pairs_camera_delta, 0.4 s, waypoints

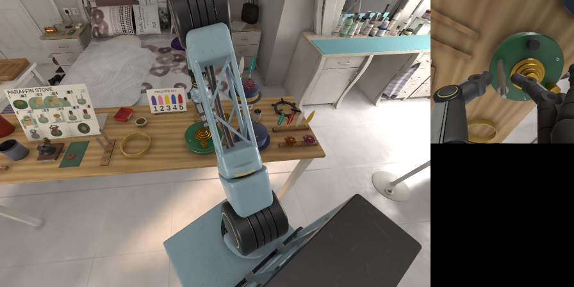R -80 -176 1049, 3 65 76, 50 65 -58, 31, tips 0 -29 175, 30 116 164, 0 26 178, -30 115 165. Base. Camera 871, 0 -61 -79

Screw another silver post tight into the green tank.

position x=-9 y=-49 z=-69 rotation rx=+1.6 ry=-3.0 rz=-2.1 grip=+9 thumb thumb_x=+0 thumb_y=-4 thumb_z=+1 index index_x=+0 index_y=+9 index_z=-7 middle middle_x=+0 middle_y=+5 middle_z=+1 ring ring_x=+0 ring_y=+10 ring_z=-7 | base forward=+0 left=+0 turn_left=+0.0
